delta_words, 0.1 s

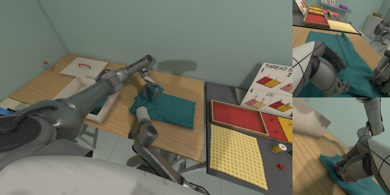R -49 638 367, -11 86 49, -18 -50 85, 0, tips 19 54 132, 28 57 137, 5 41 129, -11 51 132. L 19 608 476, -23 66 -72, -95 0 30, 31, tips 15 -27 134, 25 -74 136, 6 -74 135, -11 -74 131. Base. Head 18 52. Camera 655, 0 79 61, 100 0 0

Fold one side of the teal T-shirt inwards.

R down 3 tipaway 0t504534479i490470485m500498499 L right 2 up 6 away 8 tipaway 4 tipright 2 close 1t500500500i500500500m500500500r500500500 B500500500
